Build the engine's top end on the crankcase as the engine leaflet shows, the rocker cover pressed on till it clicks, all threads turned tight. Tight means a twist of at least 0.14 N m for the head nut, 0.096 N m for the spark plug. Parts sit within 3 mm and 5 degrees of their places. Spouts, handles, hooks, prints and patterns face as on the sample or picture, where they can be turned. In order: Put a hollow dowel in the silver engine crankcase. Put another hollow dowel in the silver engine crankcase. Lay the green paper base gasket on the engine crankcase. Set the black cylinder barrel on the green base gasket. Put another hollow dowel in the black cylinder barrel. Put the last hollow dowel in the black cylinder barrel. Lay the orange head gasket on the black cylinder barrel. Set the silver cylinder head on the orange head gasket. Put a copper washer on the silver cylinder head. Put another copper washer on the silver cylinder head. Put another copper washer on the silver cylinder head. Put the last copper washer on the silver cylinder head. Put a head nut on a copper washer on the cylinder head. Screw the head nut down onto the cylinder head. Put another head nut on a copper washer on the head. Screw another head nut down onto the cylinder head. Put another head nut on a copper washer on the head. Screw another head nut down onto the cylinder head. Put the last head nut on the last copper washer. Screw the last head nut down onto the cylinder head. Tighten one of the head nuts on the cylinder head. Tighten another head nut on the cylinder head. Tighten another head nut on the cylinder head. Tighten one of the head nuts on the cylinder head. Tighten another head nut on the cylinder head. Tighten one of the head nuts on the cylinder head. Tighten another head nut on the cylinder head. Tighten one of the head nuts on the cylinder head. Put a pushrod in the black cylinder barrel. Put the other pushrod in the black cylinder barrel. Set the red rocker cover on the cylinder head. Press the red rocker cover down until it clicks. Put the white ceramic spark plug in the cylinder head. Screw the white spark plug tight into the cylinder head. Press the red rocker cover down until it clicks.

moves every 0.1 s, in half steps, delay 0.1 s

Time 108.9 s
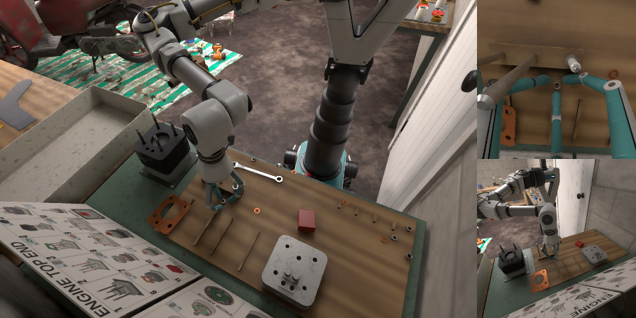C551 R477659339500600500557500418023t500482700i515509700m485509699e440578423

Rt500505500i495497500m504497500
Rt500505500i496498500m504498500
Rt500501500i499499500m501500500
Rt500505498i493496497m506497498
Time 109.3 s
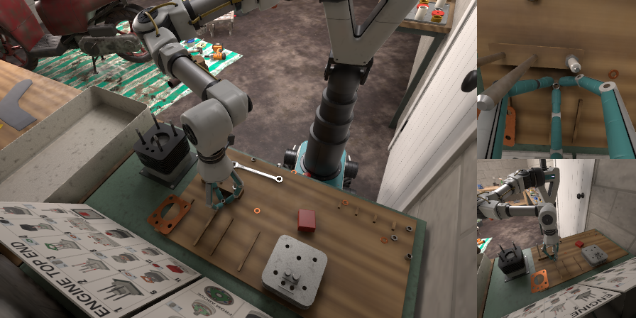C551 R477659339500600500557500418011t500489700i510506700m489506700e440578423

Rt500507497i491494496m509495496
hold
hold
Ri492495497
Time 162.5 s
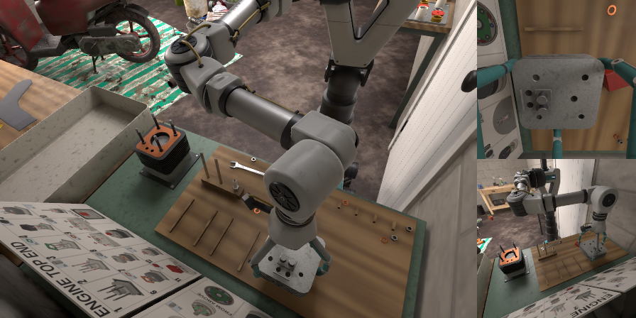C551 R513642297500600500586500551132t500430699i564538700m439537700e470576377

R411414589501500498500e416468583
R409416592e417464590
R409416592e423462591
R411416593t501539498i447467494e431466593
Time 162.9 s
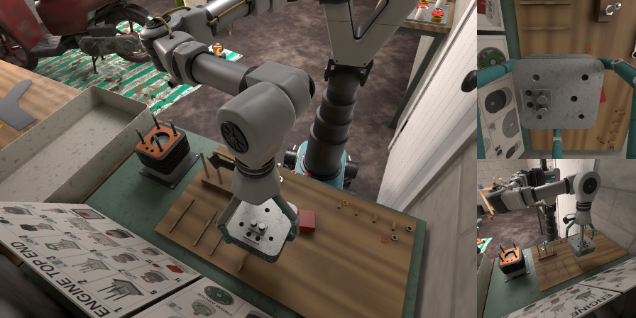C551 R498629311500600499586500551132t500430699i564538700m439537700e456570390

R411418593e437466595
R408422594e443472601
R407430596t501538499i449467495m549472495e446472607
R403434598t501536499i450468495m548473495e451474610
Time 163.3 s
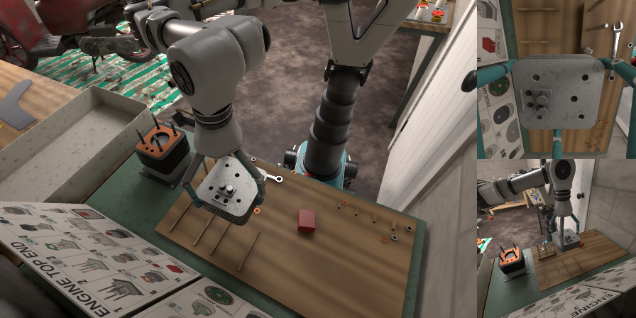C551 R483618326500600499586500551132t500430699i564538700m439537700e445565405

R402442600t501535500i452469496m546474496e456478615
R400450601e462482616
R399458603501500498500t501535500e468486621
R399464603t501537499i448467494m548473495e475486620
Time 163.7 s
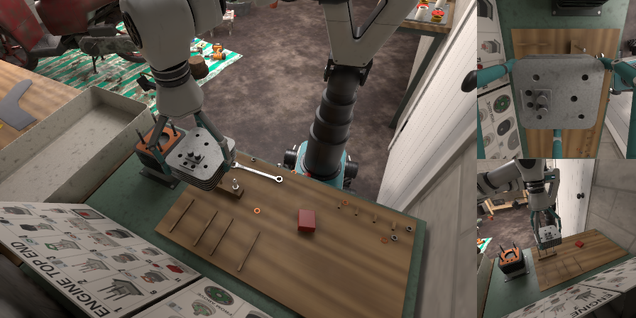C551 R466610342500600500586500551132t500430699i564538700m439537700e438561424

R398470605t501539499i446466494m550472495
R396476604t501539499m550471495
R395478605t501539499i448467495
R397480606t501538499m549472495
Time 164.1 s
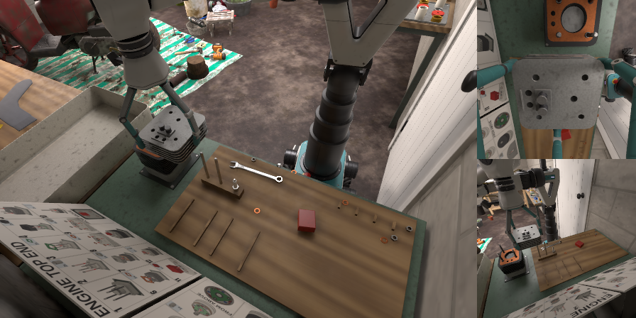C551 R449607358501600500586499551132t500430699i564538700m439537700e434559444

R399486603t501539499i448468495
R407496596
R432514570t501538499
R462526543
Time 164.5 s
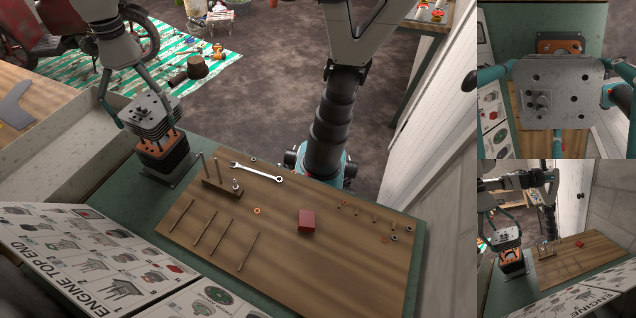C551 R432607375502600500586499551132t500430699i564538700m439537700e435558462

R488524519
hold
Rt501538499i449468495m548473495
Rt501538499
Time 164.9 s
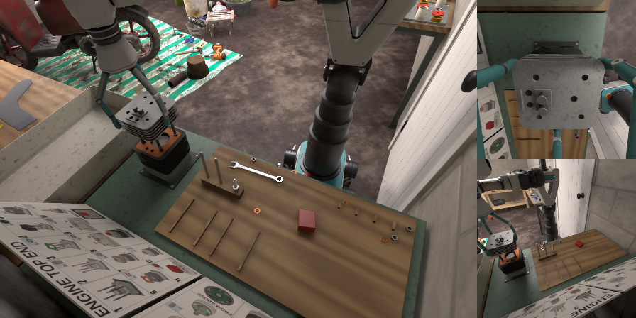C551 R429612378501600500586499551132t500430699i564538700m439537700e436558468

R504490502t501538499m547473495
Rt501537499
R504492502t501537499i450469495
R504498500t501537499m546473496
R504504500t501537499m546474496
R504506500t501537499
R504504502t501536499
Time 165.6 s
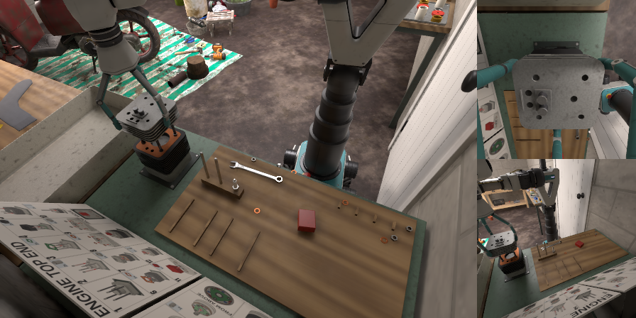C551 R429613378501600500586499551132t500430699i564538700m439537700e436558468

R504500502t501536499m545474496
R504498502500500500500t502536499i451470495
R504496500t502536500i451470496
R506496501t502536500
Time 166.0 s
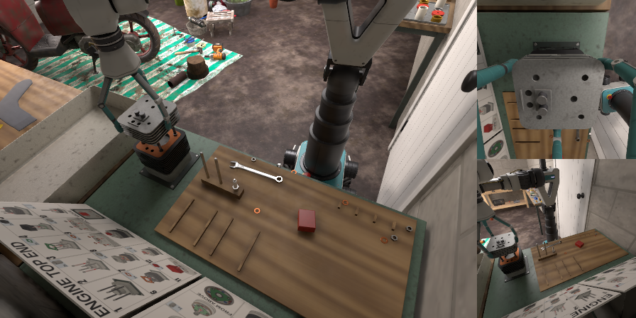C551 R429615378501600500586499551132t500430699i564538700m439537700e436558468

R505496503t502536499i451469495m545475496
Rt502538499i445466494m547473496
R503496504t502539499i444466493m548473495
Rt502538499i449468495m547473496
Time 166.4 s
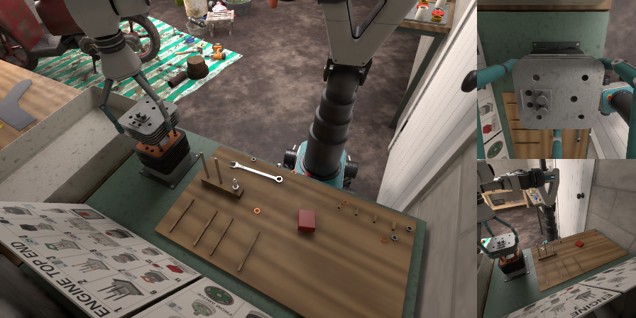C551 R429616378501600500586499551132t500430699i564538700m439537700e436558469

R502496501t502538499m547474496
R504496502t502538499
R504498502t502538499m546474496
Rt502538499i450468495
